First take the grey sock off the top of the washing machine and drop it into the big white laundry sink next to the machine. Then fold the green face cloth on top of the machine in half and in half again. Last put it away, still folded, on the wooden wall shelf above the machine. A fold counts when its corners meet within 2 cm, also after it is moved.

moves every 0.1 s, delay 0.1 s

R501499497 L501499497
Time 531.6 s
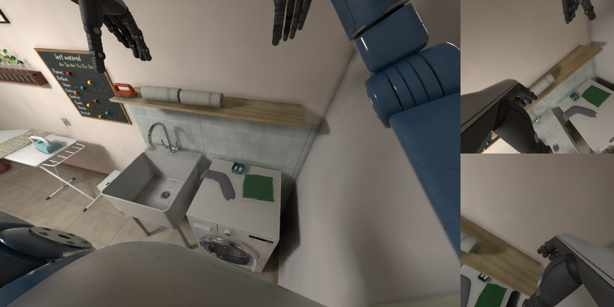C542 R540515418500600500534500594136t521485675i530648677m506649678r482650673l460647646e583526320 L422525379499600500466500406136t521515675i530352677m506351678r482350673l460353646e336518288

R501501497 L501501497
R501507497e495507501 L501507498e501506502
R501515498e495515501 L501515498e501514502
R501523498e496522501 L501522498e501522503
R501525498e497524501 L501524498e500524503
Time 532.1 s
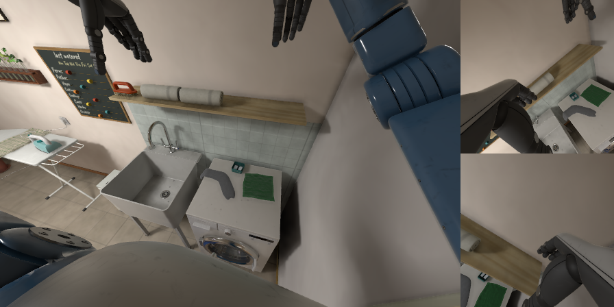C541 R540515418500600500534500594136t521485675i530648677m506649678r482650673l460647646e583527321 L422526379499600500466500406136t521515675i530352677m506351678r482350673l460353646e336519288

R501523498e496522501 L501522498e501521502
R501519498e495519500 L501519498e501518501
R501518496e495519500 L501519497e501519501
R501519496e495520500 L501519497e501520502
R501520497e495520501 L501520497e501520502
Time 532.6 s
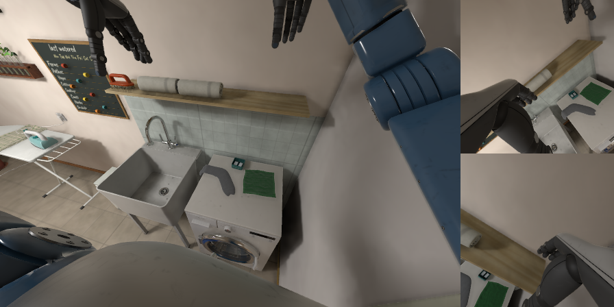C542 R540516418500600500534500594136t521485675i530648677m506649678r482650673l460647646e583527321 L422527379499600500466500406136t521515675i530352677m506351678r482350673l460353646e336519288

R501519498e495518501 L501518498e501518501
R501516498e494516500 L501516498e502516501
R501511498e493511499 L501510498e503511500
hold
hold
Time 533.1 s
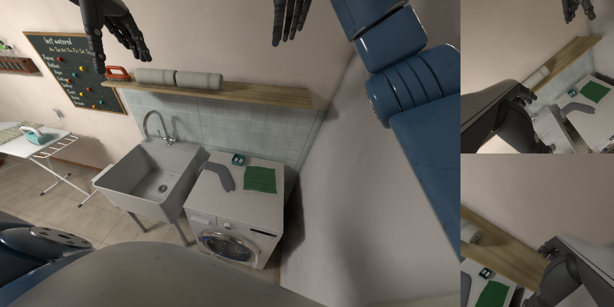C542 R540515418500600500534500594136t521485675i530648677m506649678r482650673l460647646e583526321 L422525379499600500466499406136t521515675i530352677m506351678r482350673l460353646e336518288

hold
hold
hold
hold
L500500499
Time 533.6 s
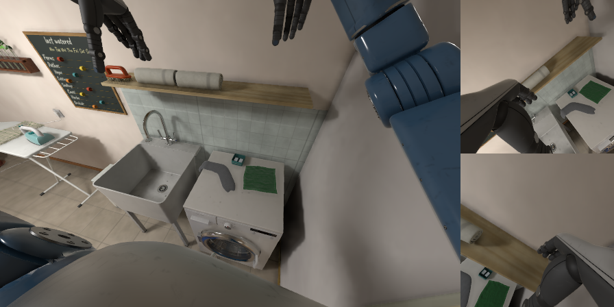C541 R540515418500600500534500594136t521485675i530648677m506649678r482650673l460647646e583526321 L422525379499600500466500406136t521515675i530352677m506351678r482350673l460353646e336518288

L499502499
L497504499500499500500
L496506499e498504499
L494508500500498499500e498505499
L493510501e497508499
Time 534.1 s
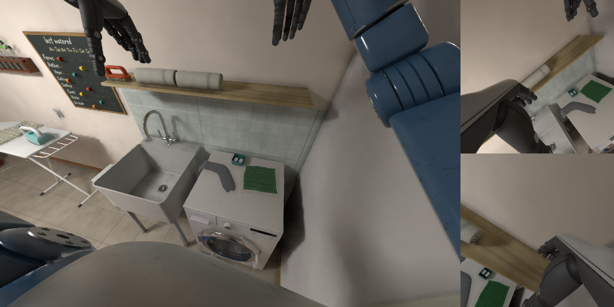C542 R540515418500600500534500594136t521485675i530648677m506649678r482650673l460647646e583526321 L420528380499600500467500406136t521515675i530352677m506351678r482350673l460353646e336520288

L492513502500498500500e497511501
R501499498 L492515503500498500500e497511501
L493517503499498499500e497513502
L494518503499498499500e497514502
L494520503500498500500e497515502
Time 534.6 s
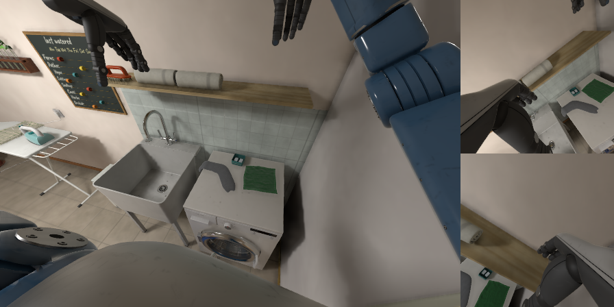C542 R540515418500600500534500594136t521485675i530648677m506649678r482650673l460647646e583526321 L416535382502600499471499404136t521515675i530352677m506351678r482350673l460353646e333527288

L495521504500498500500e497515502
L497522504e498515504
L500524504499499500500e498517505
L502525504e499518507
L504525505e500517508
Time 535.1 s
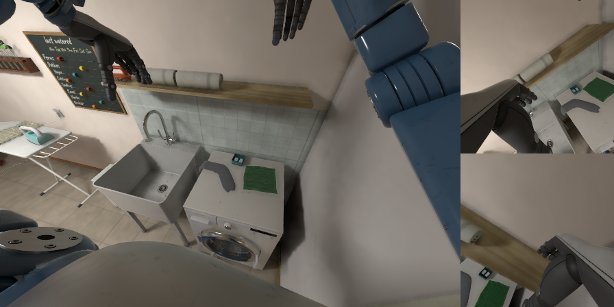C542 R540514418500600500534500594136t521485675i530648677m506649678r482650673l460647646e583526321 L414547385503600498473499404136t521515675i530352677m506351678r482350673l460353646e332537289

L506524504500500500500e500518508
L509524503500501499500e502519511
L511523503e502523514
L513522504500501500500
L516520504500502501500
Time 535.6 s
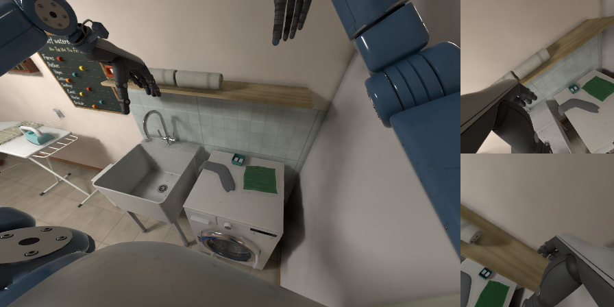C542 R540514418500600500534500594136t521485675i530648677m506649678r482650673l460647646e583526321 L418560389504600497473499404136t521515675i530352677m506351678r482350673l460353646e332546292

L518519503500503501500
L518517503501503501500
L518515502501502501500e507516515
Re496498500 L518514501501502501500e507513516
L518512500501502501500e507512515
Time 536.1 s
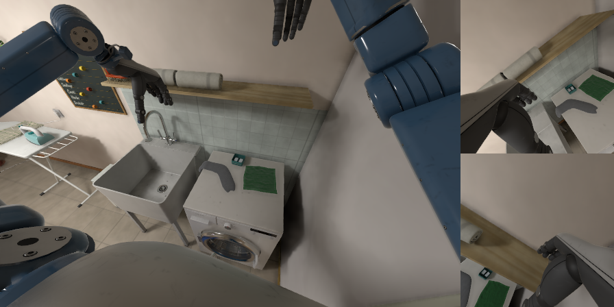C542 R540515418500600500534500594136t521485675i530648677m506649678r482650673l460647646e583527320 L426571391502600498469498405136t521515675i530352677m506351678r482350673l460353646e334555300

L519510500501503501500e507513517
Re495498500 L518509501501503501500e508509516
L514507500501502501500e506506512
L512505500501502501500e505506511
L511503499501502500500
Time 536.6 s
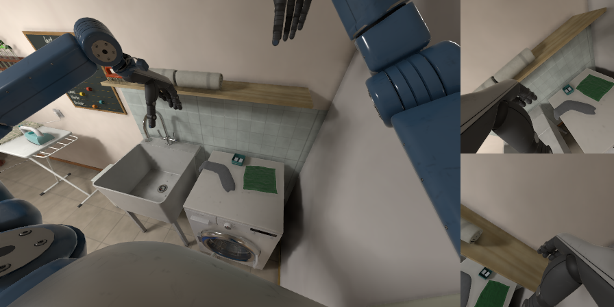C542 R540515418500600500534500594136t521485675i530648677m506649678r482650673l460647646e583526320 L434576392500600499465499406136t521515675i530352677m506351678r482350673l460353646e337558306

L509503498501501500500
L506501498501501500500
L503500498
hold
hold
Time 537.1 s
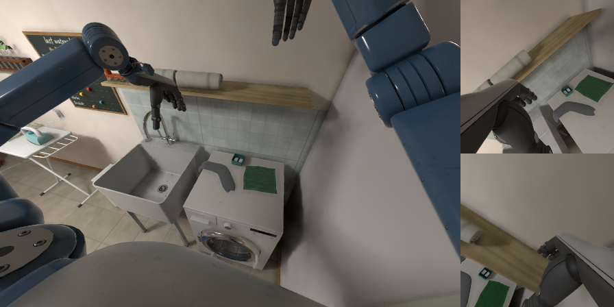C542 R540515418500600500534500594136t521485675i530648677m506649678r482650673l460647646e583526320 L437577393500600500463500407136t521515675i530352677m506351678r482350673l460353646e338559309

hold
hold
L501498498
L502497497
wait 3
L504508502t500498501i500502501m500503500r500503500l500502501
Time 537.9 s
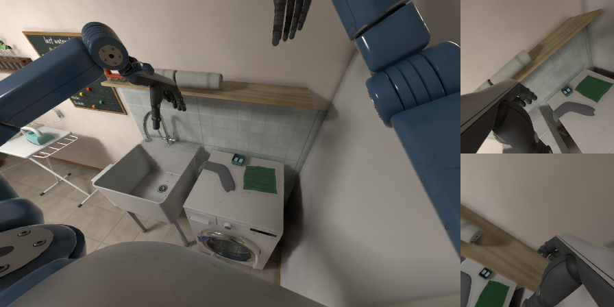C542 R540515418500600500534500594136t521485675i530648677m506649678r482650673l460647646e583526320 L437577392500600500463500407136t521515675i530352677m506351678r482350673l460353646e338559309

L508520507t500494501i500506501m500506500r500506500l500504502
L513534512t500491501i500509501m500509500r500509500l500506503
L516542516t500490501i500508500m500510500r500510500l500506503
L518547518501501500500t500490500i500505498m500511500r500511500e510516514
L518548518t500490500i500506499m500511500r500511500l500503502e509517513
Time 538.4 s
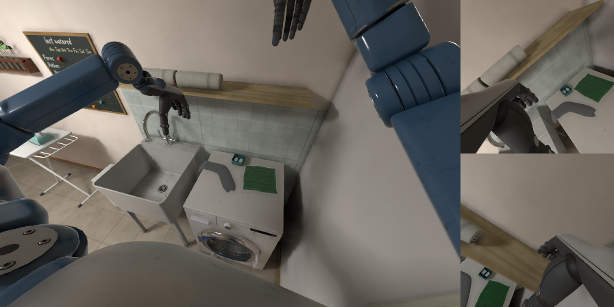C542 R540515418500600500534500594136t521485675i530648677m506649678r482650673l460647646e583526320 L441589398500600499463500407123t522506677i530363679m506361678r482360673l460359649e340563312

L518547517t500490500i500508500m500511500r500510500l501504502e513519516
L518547517t500490500i500510500m500510500r500510500l501505502e512523515
L518547517t500489500i500510500m500510500r500510500l501506503e515525516
L518548518502501500500t500490500i500510500m500510500r500511500l500507503e516525516
L518548518t500490500i500510500m500511500r500511500l500507503
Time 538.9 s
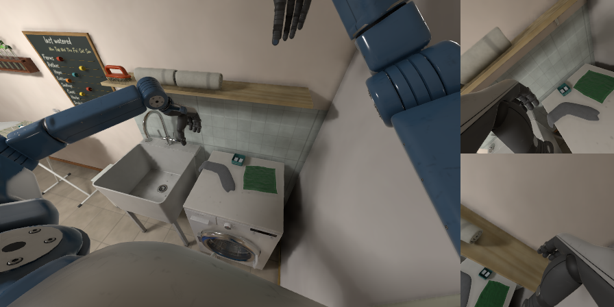C542 R540514418500600500534500594136t521485675i530648677m506649678r482650673l460647646e583526320 L450614408500600499462499407091t522489677i530376678m506378678r482377673l461366652e346572319

L518548518t500491500i500511500m500511500r500511500l500508502
L518547518t500491500i500511500m500511500r500511500l500509501
L518548518t500491500i500511500m500505500r500505500l500508499
L518547518502501500500t500492500i500505500m500505500r500505500
L518548518t500498500i500505500m500504500r500503500l499505499
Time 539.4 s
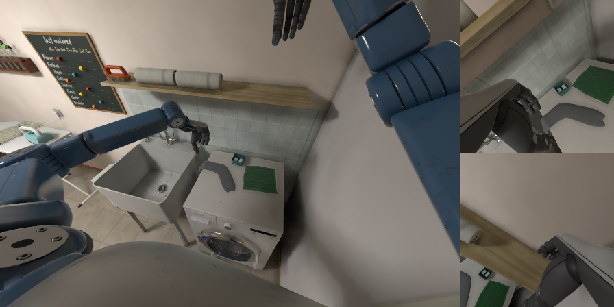C542 R540515418500600500534500594136t521485675i530648677m506649678r482650673l460647646e583526320 L458639418500600500461500408060t522475677i530393678m506394678r482394673l462382656e355586326

L518547518t500497500r500503500l499507500
L518547518m500501500l500510500e525526513
L518547518502500500500t500492498i500505499m500502499
L518546519502501500500t499500500i501500500m499500500l500501500
L518547518t500501500i500499500l500501500
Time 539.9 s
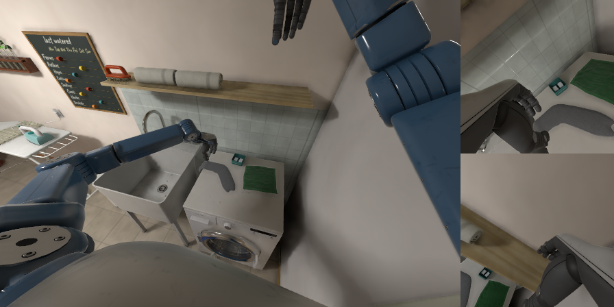C542 R540514418500600500534500594136t521485675i530648677m506649678r482650673l460647646e583525320 L466662427500600500460500408050t522469677i530398678m506398678r482397673l461393655e366599332

L518547518m500499501
L518547518t500501500
L518546519502500500500
L517544518e535522509
L516541516e534519508
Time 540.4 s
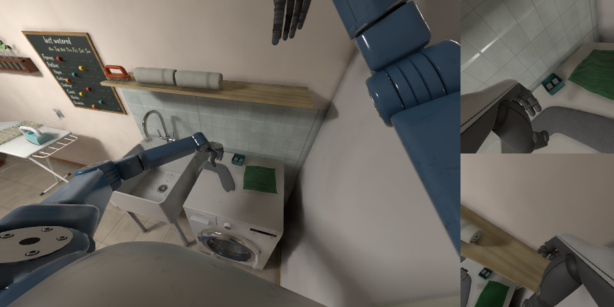C542 R540514417500600500534500594136t521485675i530648677m506649678r482650673l460647646e582525320 L476690439500600499459499409050t521469676i530398678m506398678r482397673l461394655e382612337

L512531513503500500500
L509521509
L505509504
hold
hold
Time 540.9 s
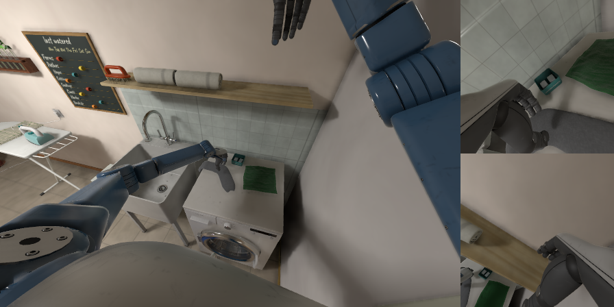C542 R540515417500600500534500594136t521485675i530648677m506649678r482650673l460647646e582526320 L481706445500600501459500409050t521469676i530398678m506398678r482397673l461394655e392618339

hold
L501499499
L501501498
L500503496
L500504496
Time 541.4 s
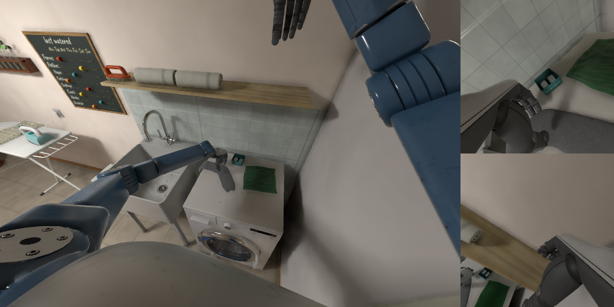C542 R540514417500600500534500594136t521485675i530648677m506649678r482650673l460647646e582526320 L481706445500600502459502409050t521469676i530398678m506398678r482397673l461394655e393619339

L500504497
L500504498
L500504499
L501504499
L501504499
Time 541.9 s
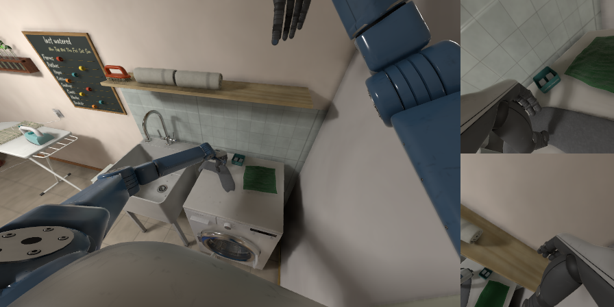C542 R539514417500600500534500594136t521485675i530648677m506649678r482650673l460647646e582526320 L481709444500600502459502409050t521469676i530398678m506398678r482397673l461394655e393620338

L500505498
L500504498
L500504498
L500504499
L500505499
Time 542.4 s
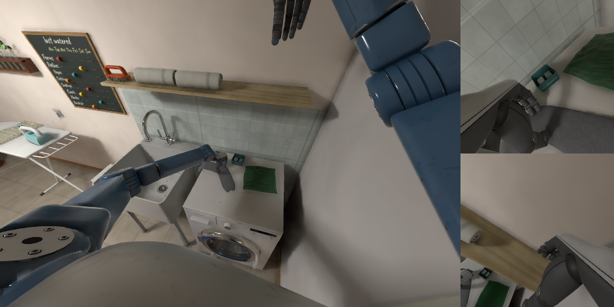C542 R539515417500600500534500594136t521485675i530648677m506649678r482650673l460647646e582526320 L481712444500600502459502409050t521469676i530398678m506398678r482397673l461394655e394621338

L500506498
L500498499m500499500
L500498498
Li501499500m500499500
L501500498i500499500
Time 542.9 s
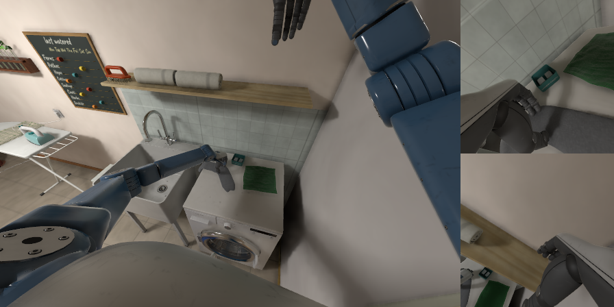C542 R540515418500600500534500594136t521485675i530648677m506649678r482650673l460647646e582526320 L481712445500600502459502409050t521469676i529398678m506398678r482397673l461394655e394622338

hold
hold
Lm500499501
L501500498t500499500i500501500m500500501r500502500l500502500
Lt500496500i500504500m500504500r500505500l500505500
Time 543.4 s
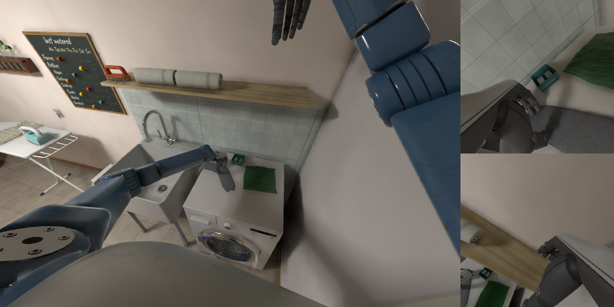C542 R539514417500600500534500594136t521485675i530648677m506649678r482650673l460647646e582526320 L481712445500600502459502409050t521469676i530398678m506398678r482397673l461394655e394622338

Lm500505500l500505500
Lt500496500i500504500m500505500r500505500l500505500
Lt500496500i500504500m500504500r500505500l500505500
Li500504500m500505500r500505500l500505500
Lt500496500i500504500r500505500l500505500
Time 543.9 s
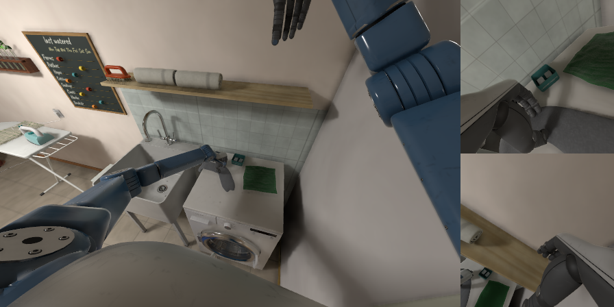C542 R540515417500600500534500594136t521485675i530648677m506649678r482650673l460647646e582526320 L481712445500600502459502409040t521465676i529403678m506403678r482404673l461402655e394622338

Lt500496500i500504500m500504500r500505500l500505500
Lt500496500i500504500m500504500r500505500l500505500
Lt500495500i500504500m500504500r500505500l500505500
Lt500495500i500505500m500504500r500505500l500505500
Lt500495500i500505500m500504500r500505500l500505500
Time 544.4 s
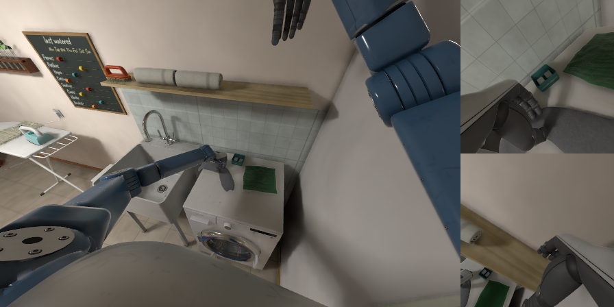C542 R540515418500600500534500594136t521485675i530648677m506649678r482650673l460647646e582526320 L481712445500600502459502409030t521460677i529409678m506410678r482412673l460410655e394622338

Lt500494500i500505500m500504500r500505500l501505500
Lt500494500i500505500m500504501r500505500l501505500
Lt500493500i500506500m500504501r500505500l500505500
Lt500493499i500506499m500505500r500505500l500505500
Lt500492499i500507499m500506499r500505500l500505500
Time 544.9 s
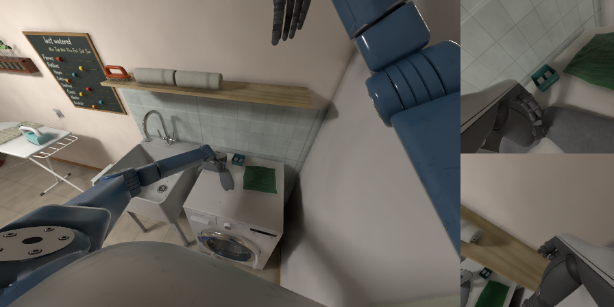C542 R540514418500600500534500594136t521485675i530648677m506649678r482650673l460647646e582526320 L481712445500600502459502409018t521455678i529415679m506415678r482420673l461418655e394622338

L500501498t500491499i500507500m500505500r500506500l500505500
Lt500497499m500505500r500506500l500505500
Li500503499m500505500r500506500l500504500
Lm500506500
Lm500506500
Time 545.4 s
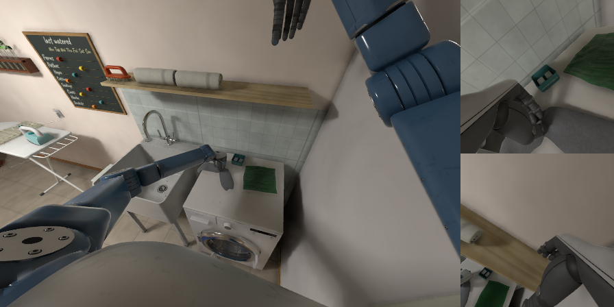C542 R539514418500600500534500594136t521485675i530648677m506649678r482650673l460647646e582526320 L481712445500600502459502409011t522454678i529421679m506422678r482428673l461426655e394622338

Lt500490498i500505499m500501499r500499499l500499500
Lt501477493i500512496m500504497
Lt503465488i499518494m501507496
Lt503463486i499519493m501509496
Li498519492
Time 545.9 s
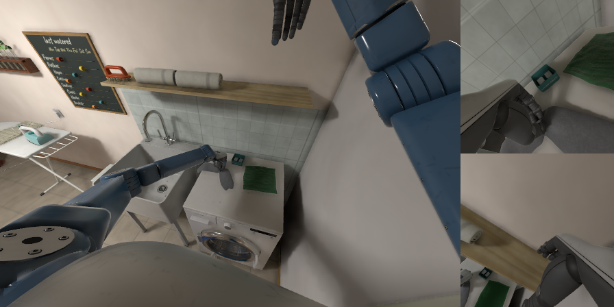C542 R539514418500600500534500594136t521485675i530648677m506649678r482650673l460647646e582526320 L481712445500600502459502409006t522450677i530422678m506424678r482428672l461426655e394622338

Lt503465486i498520492m500510496r500501500l500501500
Lt503465486r500502500
hold
Li499521492
Lt504464486m501511496
L500501498
L499493496m501511495
L497483493t503463485i498522491
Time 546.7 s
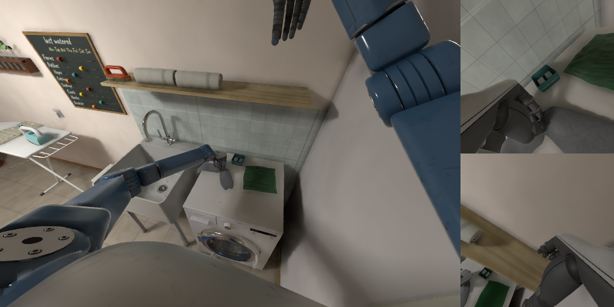C542 R539514418500600500534500594136t521485675i530648677m506649678r482650673l460647646e582526320 L481711445500600502459502409004t522449677i530422679m506424679r482429673l460427655e394622338

L494469491
L493457489
L493451488
L493451488e482479502
L493451489e484478503
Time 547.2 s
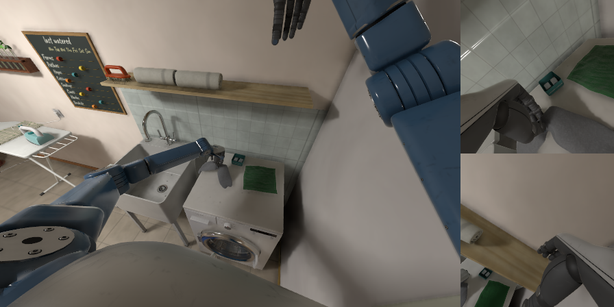C542 R539514417500600500534500594136t521485675i530648677m506649678r482650673l460647646e582525320 L478696441500600503459503409004t522448677i529422679m506424679r482430673l460427655e385616336

L493451489e485479503
L493453488
L493454489
L494461491
L496471493
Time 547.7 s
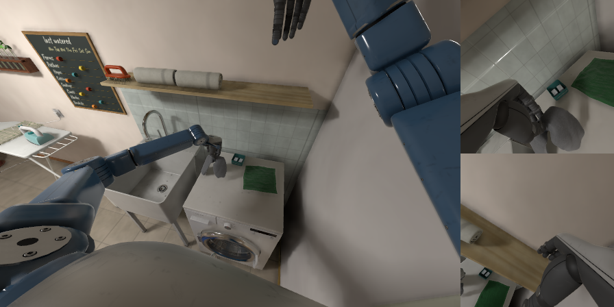C542 R540514418500600500534500594136t521485675i530648677m506649678r482650673l460647646e582525320 L474670435500600503459503409004t522448677i529422679m506424679r482430673l460427655e375605336

L498483495
L500492497499501500500
hold
hold
hold
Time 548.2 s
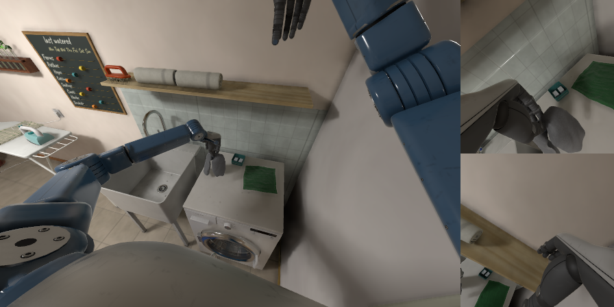C542 R540514418500600500534500594136t521485675i530648677m506649678r482650673l460647646e582525320 L473665434500600502458502409004t522448677i529422679m506424679r482430673l460427655e372602336

hold
hold
hold
L501498499
hold
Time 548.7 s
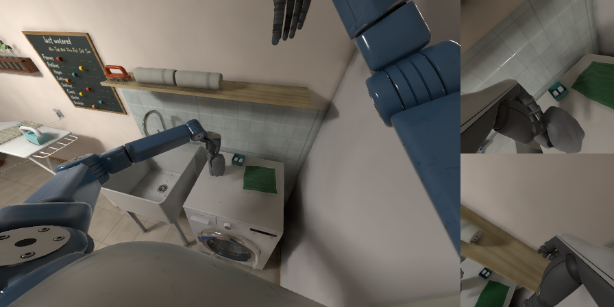C542 R540514417500600500534500594136t521485675i530648677m506649678r482650673l460647646e582525320 L473665434500600502458502409004t522448677i529422679m506424679r482430673l460427655e372602336

hold
hold
hold
hold
hold
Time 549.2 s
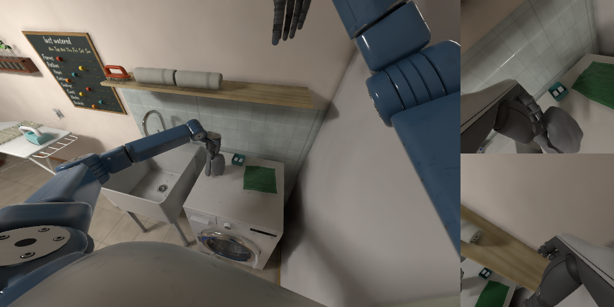C542 R540514417500600500534500594136t521485675i530648677m506649678r482650673l460647646e582525320 L473665434500600502458502409004t522448677i529422679m506424679r482430673l460427655e372602336

hold
hold
hold
hold
hold
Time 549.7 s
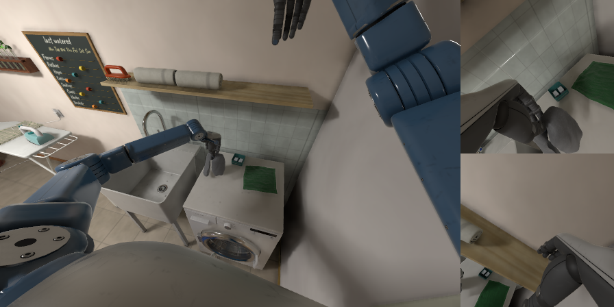C542 R540514417500600500534500594136t521485675i530648677m506649678r482650673l460647646e582525320 L473665434500600502458502409004t522448677i529422679m506424679r482430673l460427655e372602336

hold
L489498498500498500500
L476497497501496500500
L460495497502494500500
L451494497502494499500
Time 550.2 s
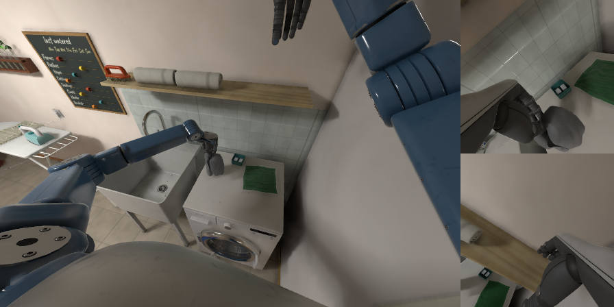C542 R540514417500600500534500594136t521485675i530648677m506649678r482650673l460647646e582525320 L466665433500600503462503408004t521448677i529422679m506424679r482430673l460427655e369601334

L446494497502493499500e471482480
L445495497502492500500e472480480
L446495497502492500500e474480480
L446495497501492500500e476480480
L446495497501492500500
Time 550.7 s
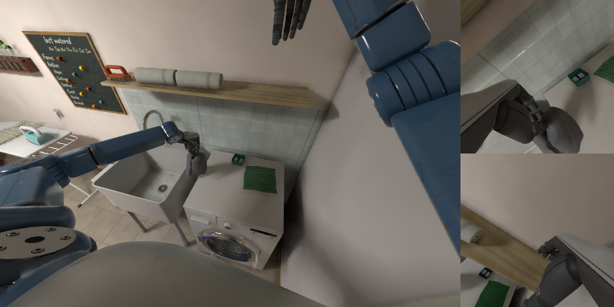C542 R540514418500600500534500594136t521485675i530648677m506649678r482650673l460647646e583526320 L439662433501600507474507404004t521448677i529422679m506424679r482430673l460427655e353591322

L446495496502492500500
R501499497 L446495496502493500500
L445494496502493500500
L445494497502492500500m501512494
L446494497502492500500
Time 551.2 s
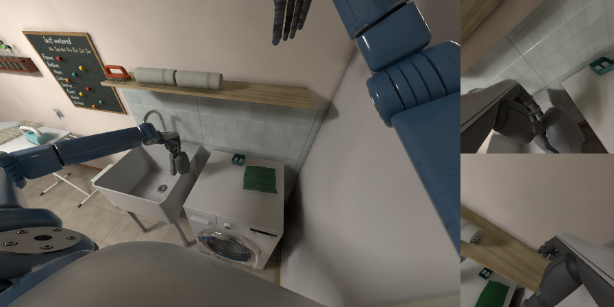C542 R540514418500600500534500594136t521485675i530648677m506649678r482650673l460647646e583526320 L414661432501599510486510402004t520448677i529422679m506423679r482430673l460427655e341577310

L446495497502492500500
L445495496502492500500
L446498496502492500500
L447503497503491500500
L449514497503491501500
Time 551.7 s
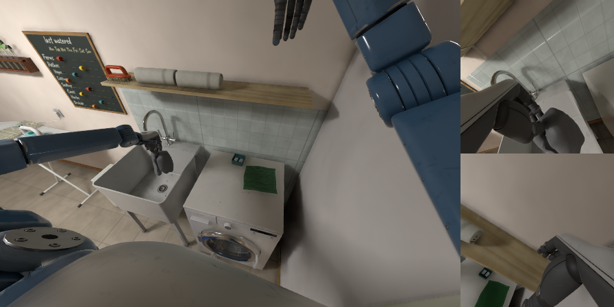C542 R540514418500600500534500594136t521485675i530648677m506649678r482650673l460647646e583526320 L383659432500599514501514401004t519448677i529422679m506423679r482430673l460427655e335563301

L453523498502493501500
L462534499501496501500
L470541500
L479548500
L485550501
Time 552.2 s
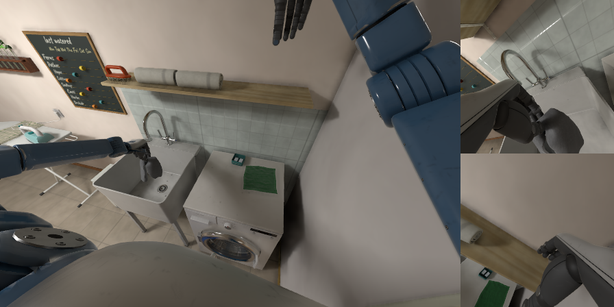C542 R540515418500600500534500594136t521485675i530648677m506649678r482650673l460647646e584526320 L362675432499599516509516402004t519448677i529422679m506423679r482430673l460427655e334563299

L489552500
L491552501e514541514
L491551501
L493546502
L494537500501500500500
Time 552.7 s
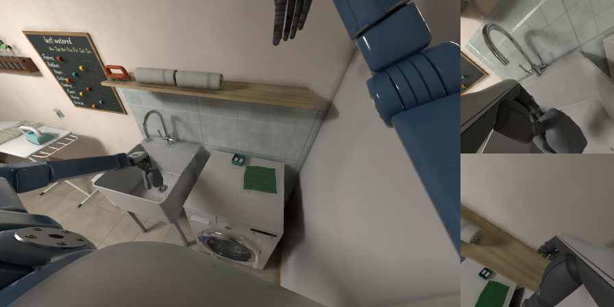C542 R540515418500600500534500594136t521485675i530648677m506649678r482650673l460647646e584526320 L355703433498599516509516402004t519448677i529422679m506423679r482430673l460427655e339580304

L497524500t506465486
L499511499t505474490i499514494m500507495r500496500l500496500
Lt503493497i500500498m500497498r500490500l500491500
L502498498t503506500i501488500m500490499r500484501l500487500
Lt503508500i500491499m500491499r500486500l500491500
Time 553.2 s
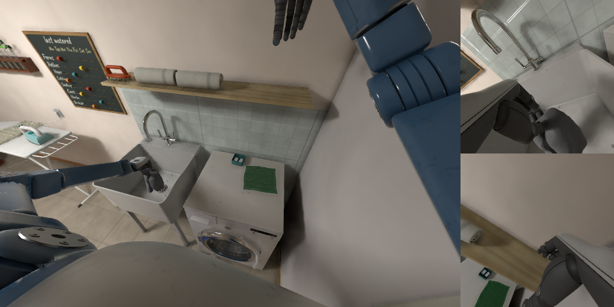C542 R541515418500600500534500594136t521485675i530648677m506649678r482650673l460647646e584526320 L353712434499599516509516402008t519448676i529419679m506418678r482423673l461420655e343590306

Lt502509500i500493499m500493499l500490500
Lt500504500i500498499m500498500
Lt500501500
Lt500499500i500501500
hold
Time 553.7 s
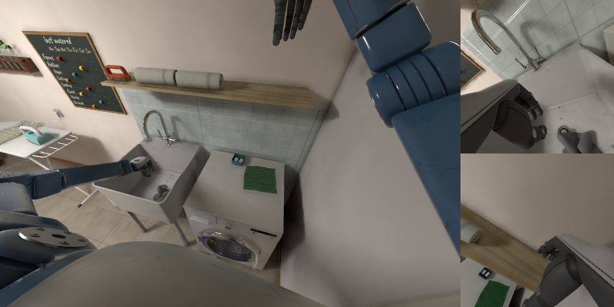C542 R540515418500600500534500594136t521485675i530648677m506649678r482650673l460647646e584526320 L353712434499599517509517402024t522456676i530411677m506411678r482412673l460408655e343590306

hold
hold
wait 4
L506488495t500505500i500495500m500495500r500495500l500495500
L513476493t500506500i500494500m500494500r500494500l500494500
L523464492
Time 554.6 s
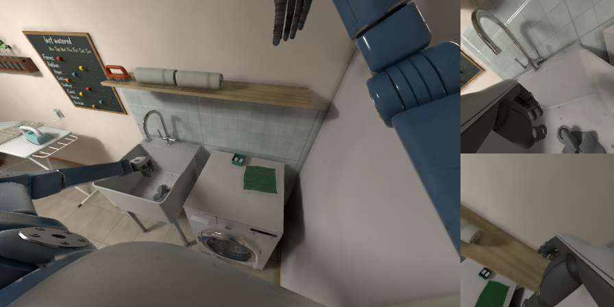C542 R540515418500600500534500594136t521485675i530648677m506649678r482650673l460647646e584526320 L354711434499599517509517402025t522457676i530411677m506410678r482410673l460407655e342589305

L532459492
L541461493r500499500
L547468495499501500500
L554479498498502500500
L557487501498503500500
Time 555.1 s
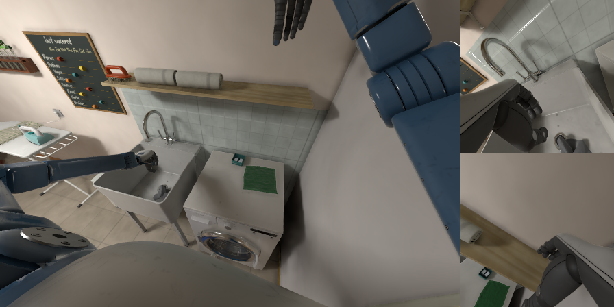C542 R541515418500600500534500594136t521485675i530648677m506649678r482650673l460647646e584526320 L371693432498598517509517402034t522461676i530406677m506405678r482405673l460402655e338578304

L559495502498503499500
L558498503498503499500
L559499503498503499500e519527519
L559499503498503500500e522528521
L558499503499503500500e524528522
